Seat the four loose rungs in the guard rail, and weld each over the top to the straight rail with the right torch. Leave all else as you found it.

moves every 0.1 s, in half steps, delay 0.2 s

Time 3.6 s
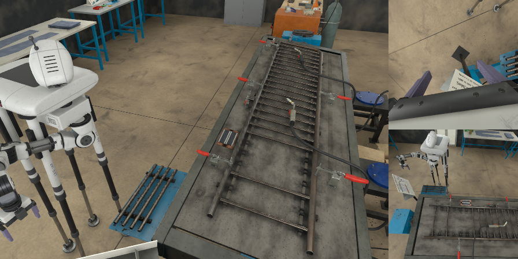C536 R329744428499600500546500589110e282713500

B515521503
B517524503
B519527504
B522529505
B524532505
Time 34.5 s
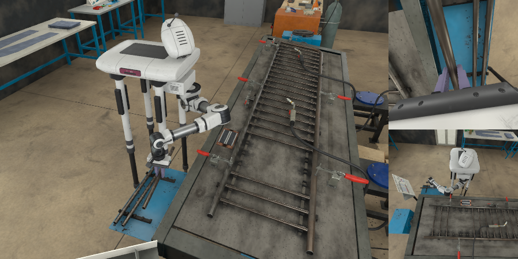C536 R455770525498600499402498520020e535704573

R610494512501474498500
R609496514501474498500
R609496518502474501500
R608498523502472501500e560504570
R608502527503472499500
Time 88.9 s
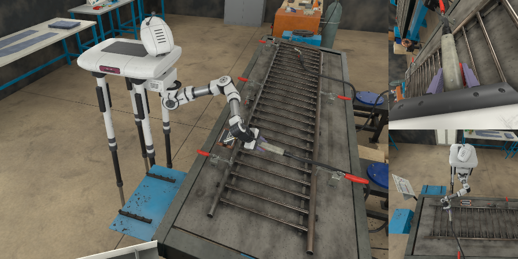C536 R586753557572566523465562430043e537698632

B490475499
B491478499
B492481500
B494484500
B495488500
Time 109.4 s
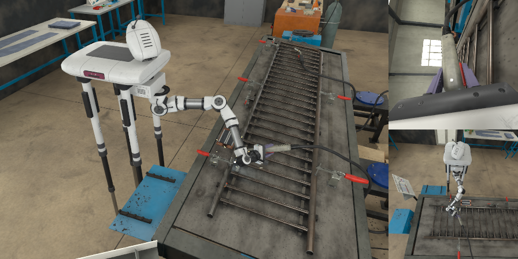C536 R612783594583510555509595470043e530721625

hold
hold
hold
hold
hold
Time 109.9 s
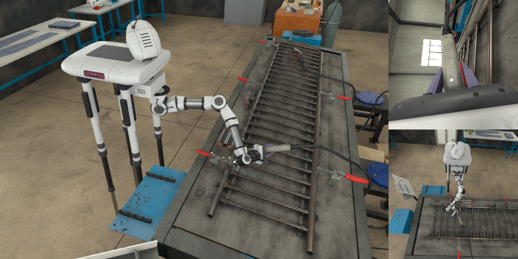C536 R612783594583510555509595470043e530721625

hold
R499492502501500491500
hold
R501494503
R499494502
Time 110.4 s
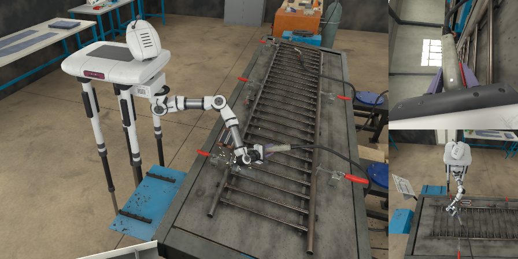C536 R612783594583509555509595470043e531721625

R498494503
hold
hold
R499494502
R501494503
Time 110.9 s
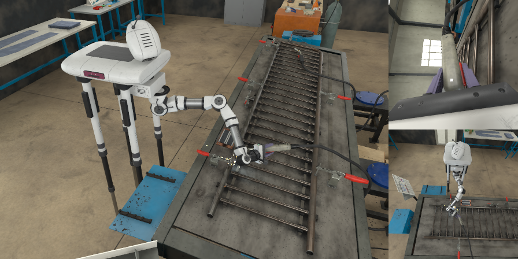C536 R612783595583509555509595470043e531721625

R500492504
hold
R500494504
hold
R500490504
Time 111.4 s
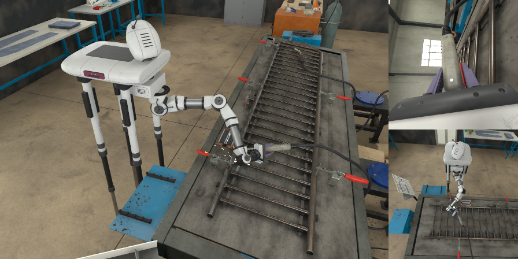C536 R612782595583509555509595470043e531721626

R500488504
R500486504
R500488504
R500490504
hold
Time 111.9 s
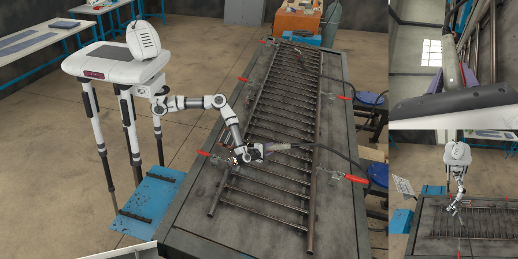C536 R613781596583509555509595470043e531720627

R498494503
R498494503
hold
R498494503
R498494503
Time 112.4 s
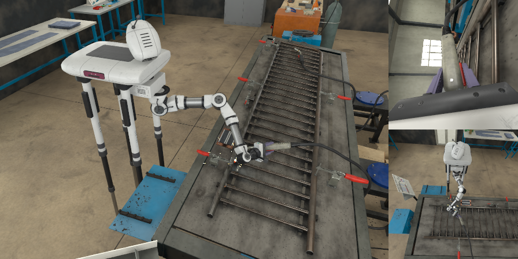C536 R613781597583509555509595470043e531719627

R498494503
R498494503
R498494503
R498494503
R498494503
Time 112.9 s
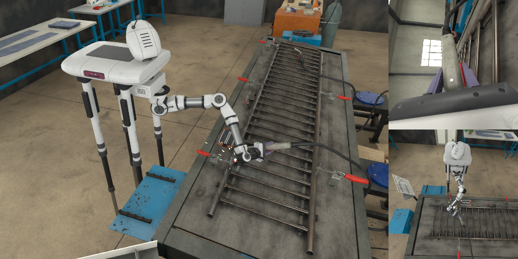C536 R613781598583509555509595470043e531719628

R500494504
hold
R500494504
hold
R498496503
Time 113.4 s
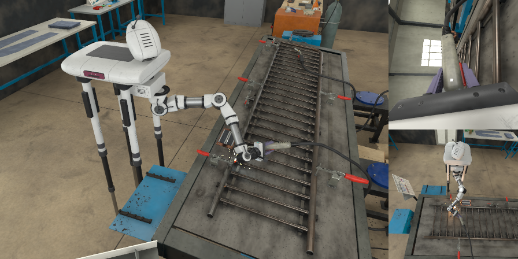C536 R613781598583509555509595470043e531719628

R499496502
R500496504
R500496504
hold
R499496502
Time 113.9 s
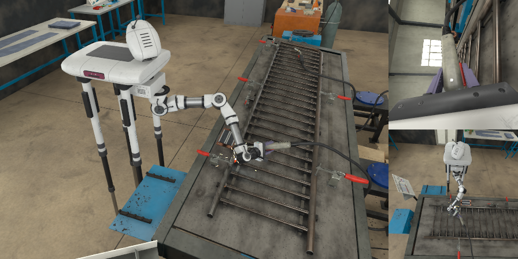C536 R613782599583509555509595470043e531720629

R499496502
R499498502
R501498503
hold
R499496502
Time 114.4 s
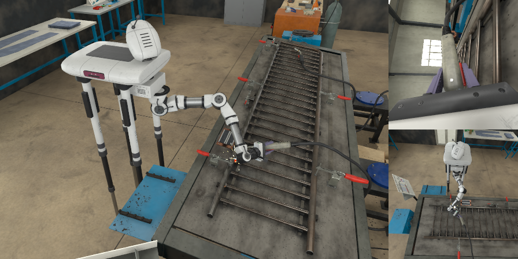C536 R613783600583509555510595470043e531720629

R498496503500498493500
R498498503
hold
R498498499
hold
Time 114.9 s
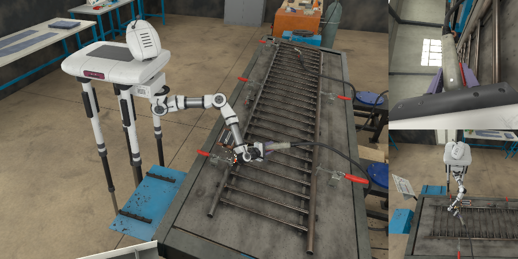C536 R613783600583509555510595469043e531721629

hold
R497496501
hold
hold
hold
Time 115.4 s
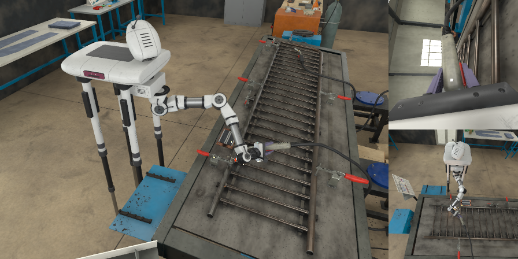C536 R613784600583510555509595469043e531721629

hold
R524466510501496491500
R552438522
R567422532
R563430539
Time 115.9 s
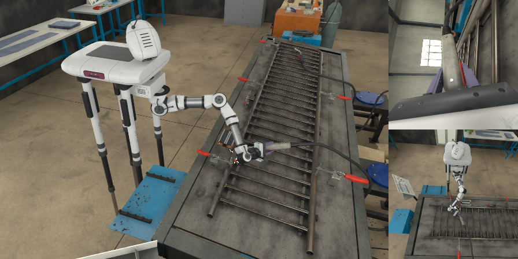C536 R619778602583509555510595469043e531718630

R560438551
R556450565
R553456577502498492500
R545466579e495502546
R510498556e497514543
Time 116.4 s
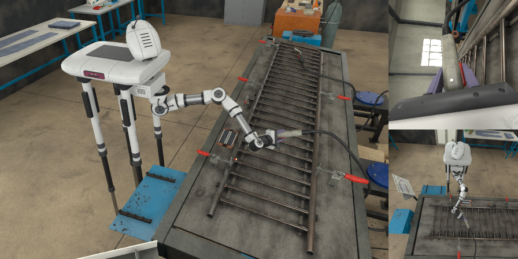C536 R634766614583510555509595469043e530713637

R473534525
R447556498
R437562487
R439558484
R447550486
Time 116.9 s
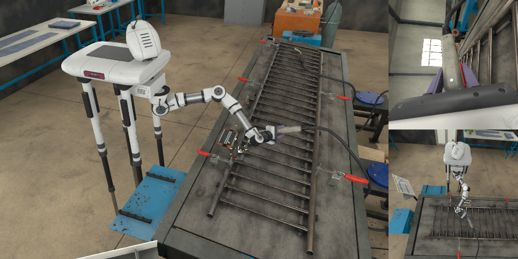C536 R630773622583509555510595470043e530717644

R467528492
R487508499
hold
hold
hold
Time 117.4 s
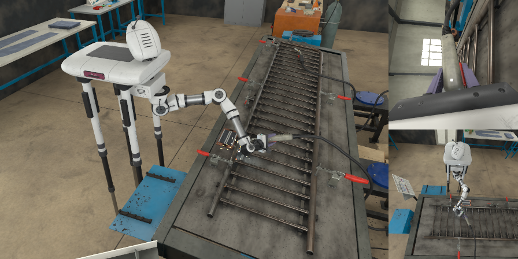C536 R621783620583509555509595470043e531720643

hold
hold
hold
hold
hold
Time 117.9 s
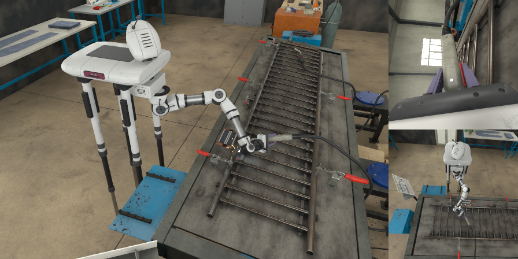C536 R621783620583509555509595470043e531720643

hold
R498490503
hold
R498492503
hold
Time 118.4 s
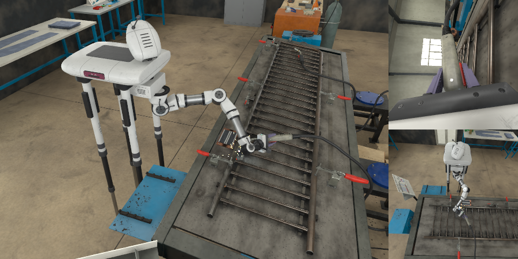C536 R621782620583509555509595470043e531720644

R500494504
hold
hold
R498494503
R500494504
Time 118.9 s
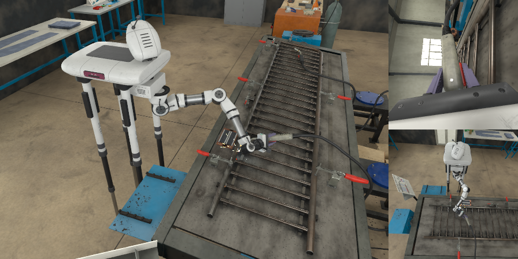C536 R622782620583509555509595470043e531720644

hold
R500492504
R500490504
R499488506
R499488506
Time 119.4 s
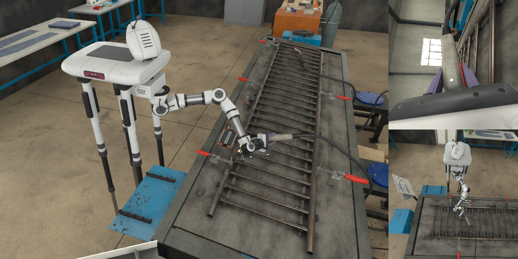C536 R622782621583509555509595470043e530720644

R499488506
hold
R498490503
R498492503
hold
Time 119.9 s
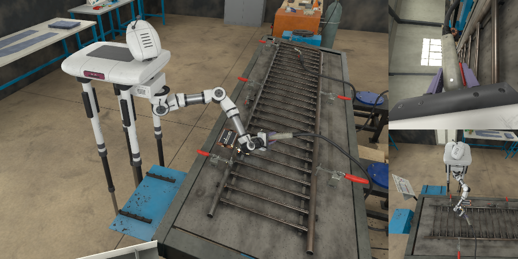C536 R622781622583509555509595470043e530719645

R498494503
hold
R498494503
R498494503
hold
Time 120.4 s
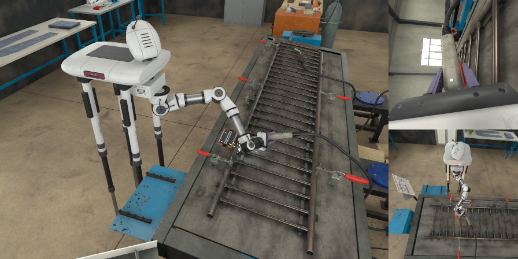C536 R622781623583509555509595470043e530719646

R498494503
R499494506
hold
hold
R500494504
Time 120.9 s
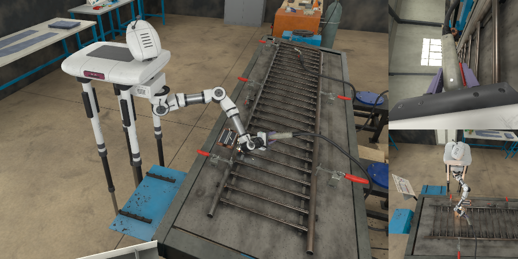C536 R622781624583509555509595470043e530719646

hold
R499494506
hold
R500494504
R500496504
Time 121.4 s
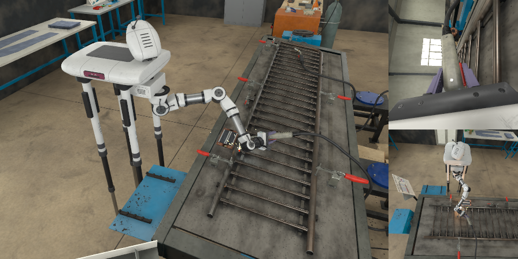C536 R622782624583509555509595470043e530719647

hold
R498496503
R498496503
R500496504
R500496504
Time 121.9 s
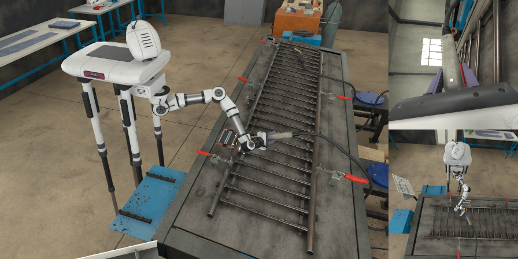C536 R622782625583509555509595470043e530719647

R498496503
R499496502
R499496502
R499498502
hold
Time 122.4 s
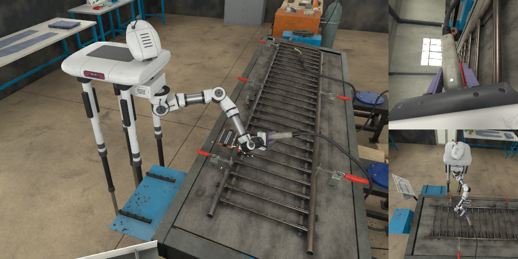C536 R623783626583509555510595470043e530720647

R499498502
hold
R497498501
R497496501
hold
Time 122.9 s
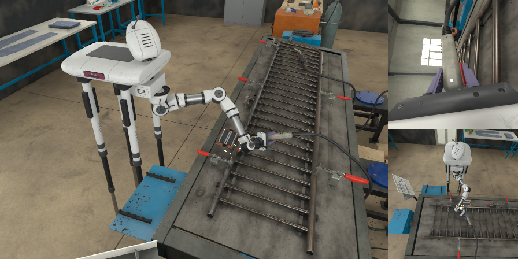C536 R623784626583509555509595470043e530720647

hold
hold
hold
R524466510
R552438522498496492500
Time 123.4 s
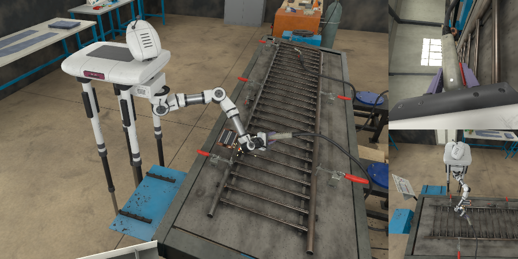C536 R623784626583509555509595470043e530720647

R566422531
R563428539
R562438552
R557448568
R553456577
